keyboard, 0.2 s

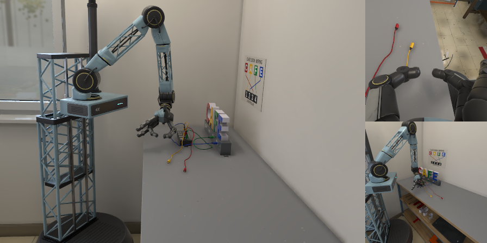R -102 531 1798, -8 70 -71, -100 -8 4, 25, tips 0 -25 158, 30 125 157, 0 24 160, -30 122 159. Base. Camera 630, 1 24 97, 100 -4 0

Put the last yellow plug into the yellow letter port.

> d16 f11 s40 i1 e6 j1 x1
